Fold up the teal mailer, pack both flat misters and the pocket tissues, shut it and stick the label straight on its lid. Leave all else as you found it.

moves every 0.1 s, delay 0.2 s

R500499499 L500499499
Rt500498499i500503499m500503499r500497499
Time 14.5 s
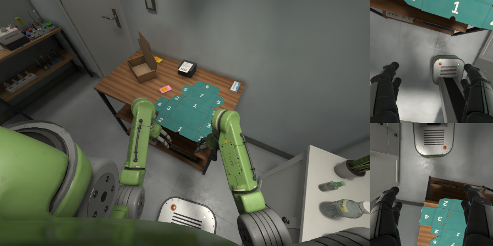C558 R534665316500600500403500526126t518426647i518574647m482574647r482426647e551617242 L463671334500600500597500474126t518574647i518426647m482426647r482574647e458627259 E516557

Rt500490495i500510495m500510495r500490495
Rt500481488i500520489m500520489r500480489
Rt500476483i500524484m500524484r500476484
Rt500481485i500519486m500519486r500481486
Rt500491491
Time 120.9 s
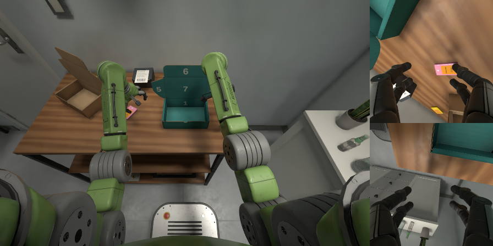C556 R550639359536593490484517597079t518452646i518547646m482548646r482452647e542594291 L437642376499595530424519438082t518549646i518451647m482451647r482549647e448612284 E500556

L478507508488549509500
L481512505489549508500
L482517502489549505500
L485518500490546503500
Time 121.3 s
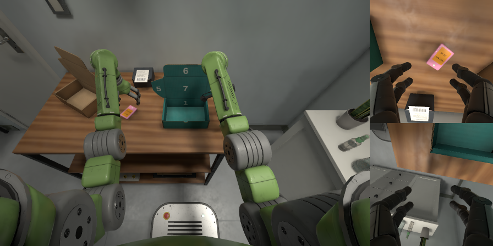C556 R550638359536593490484517597079t518452646i518547646m482548646r482452647e542593290 L427644380501599512400500501082t518549646i518451647m482451647r482549647e442605298 E500556

L491512499494530501500
L497504498498512501500
hold
L501498499
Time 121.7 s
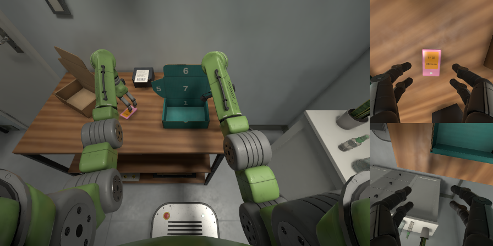C556 R550638359536593490484517597079t518452646i518547646m482548646r482452647e542593290 L422651380501600500415501552082t518549646i518451647m482451647r482549647e439602305 E500556

L501499499
hold
hold
hold
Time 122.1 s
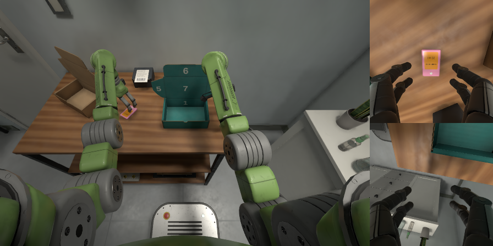C556 R550638359536593490484517597079t518452646i518547646m482548646r482452647e542593290 L422651380500600500415500552082t518549646i518451647m482451647r482549647e439603306 E500556

hold
hold
L502514500t500493500i500505500m500505500r500494500
L502528501500499500500t500487500i500511500m500510500r500489500
L501532500t500488500i500512500m500511500r500488500
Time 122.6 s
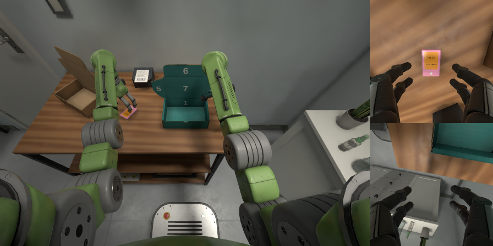C556 R550638359536593490484517597079t518452646i518547646m482548646r482452647e542593290 L422651380500600500415500552082t518549646i518451647m482452647r482549647e439603306 E500556

L500525500t500490500i500512500m500511500r500488500
L500518498t500489500i500512500m500512500r500488500
L501511498t500499500i500502500m500502500r500498500
L500505498t500496499i500507498m500507498r500493498
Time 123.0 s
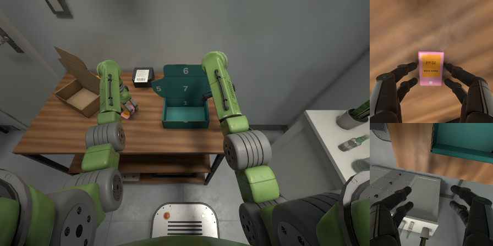C556 R550638359536593490484517597079t518452646i518547646m482548646r482452647e542593290 L422663381500600500414500551054t518534647i518465647m482464647r482535647e439607305 E500556

L501505498t500494499i500511498m500510498r500491498
L500503499t500491499i500513498m500512498r500488498
Lt500491498i500514498m500513498r500487498
Lt500490498i500516497m500514497r500486498
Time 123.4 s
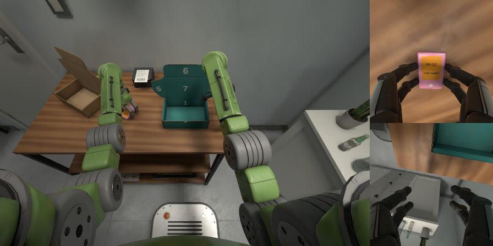C556 R550638359536593490484517597079t518452646i518547646m482548646r482452647e542593291 L422665381500600500414500551051t518533646i518466646m482466646r482533646e439609305 E500556

Lt500489498i500517497m500516497r500485497
Li500519496m500518496r500484496
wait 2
L502476498
L506452498500499500500
L518445498500497500500
L533459495500494500500t500488497i500518496m500517496r500484497
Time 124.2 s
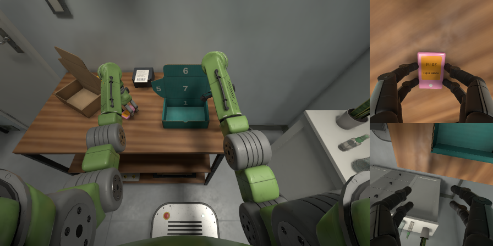C556 R550638359536593490484517597079t518452646i518547646m482548646r482452647e542593291 L422663380500600500414500551050t518532647i518467646m482467646r482532646e439608305 E500556

L550475493500491500500e522490497
L562486493499488500500e528496496
L568493493499487500500
L569495493499487500500
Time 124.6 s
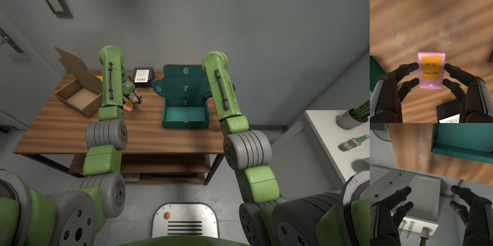C556 R550638359536593490485517597079t518452646i518547646m482548646r482452647e542594290 L435646380500600501410500544050t518532646i518467646m482467646r482533646e445601304 E500556

L569495492500486499500
L569494492500486499500
L568495491500487499500
L567495492500487499500
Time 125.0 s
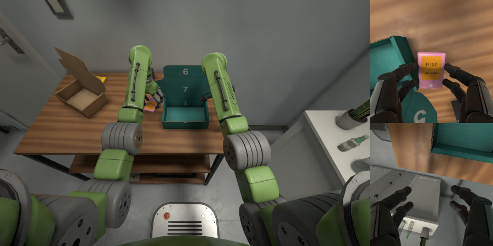C556 R550639359536593490484517597079t518452646i518547646m482548646r482452647e542594290 L463644377499600500403499526050t518532646i518467646m482467646r482533646e457600302 E500556

L563499493500488499500
L555505494500489499500
L539518495500492500500
L523531497500496500500
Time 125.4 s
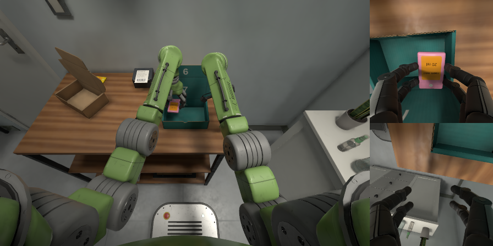C556 R550639359536593490484517597079t518452646i518547646m482548646r482452647e542594290 L490643375500600500400500507050t518532646i518467646m482467646r482533646e469596301 E500556

L510542498500498499500
L502546499
Re500499502 L498536499e498523499
L498521499
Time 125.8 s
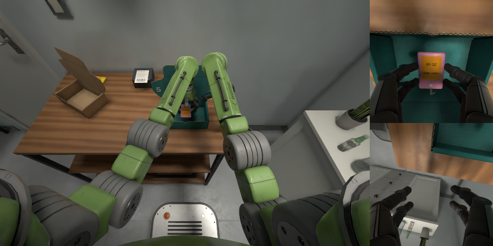C556 R550639359536593490484517597079t518452646i518547646m482548646r482452647e542594290 L502655374499600499400499499050t518532646i518467646m482467646r482533646e475599302 E500556

L499509498
L499502499
hold
hold
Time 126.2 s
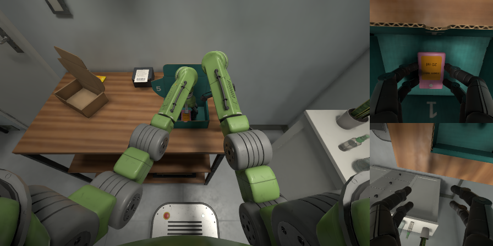C556 R550638359536593490484517597079t518452646i518547646m482548646r482452647e542593290 L502664374500600500400500499050t518532646i518467646m482467646r482533646e475604301 E500556

hold
Lt500494499i500509499m500508499r500492499
L499500498t500500501i500501500m500501500r500499500
L499497498t500501500i500499500m500499500r500501500
L499491499t500501500i500499500m500499500r500501500
L499469499t500502499i500498500m500498500r500502500
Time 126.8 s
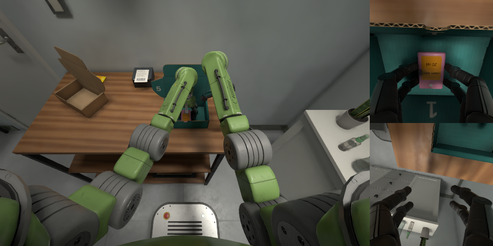C556 R550638359536593490484517597079t518452646i518547646m482548646r482452647e542593291 L502664374500600500400500499051t518533647i518466647m482466646r482533646e475604302 E500556

L497449498501500500500t500502500i500497500m500497500r500503500
L489446492502501500500t500508500i500492500m500492500r500508500
L479456485504501500500t500512500i500489500m500489500r500512500
L466472477506500500500
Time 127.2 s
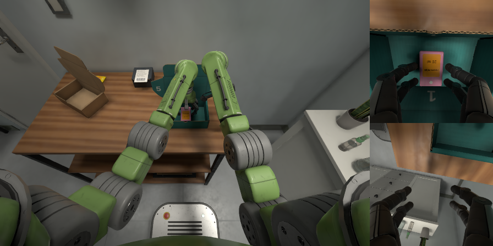C556 R550638359536593490484517597079t518452646i518547646m482548646r482452647e542593290 L502653373500600501400500499056t518536646i518464646m482464646r482536646e474599301 E500556

L455484470508500500500
L447492465509501500500
L444495463510501501500
L444496463510501501500
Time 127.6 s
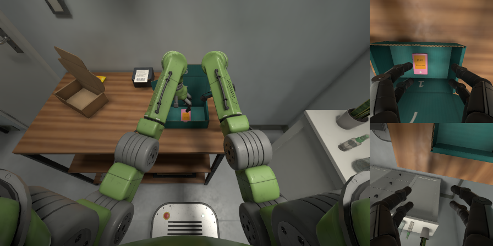C556 R550638359536593490485517597079t518452646i518547646m482548646r482452647e542593290 L490640365501600510400501500077t518547646i518454647m482454647r482547646e467601289 E500556

L448496466509501501500
L467497478
L487499491501500501500
hold
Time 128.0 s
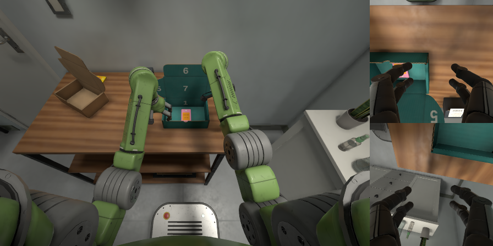C556 R550638359536593490485517597079t518452646i518547646m482548646r482452647e542593291 L468638352501597525400500502078t518547646i518453647m482453646r482547646e456611267 E500556

hold
hold
hold
L499499497
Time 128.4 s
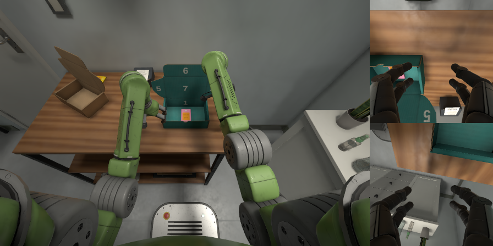C556 R550638359536593490484517597079t518452646i518547646m482548646r482452647e542593291 L464638350500597526400500502078t518547646i518453647m482453646r482547646e455611265 E500556

hold
hold
hold
B500501503
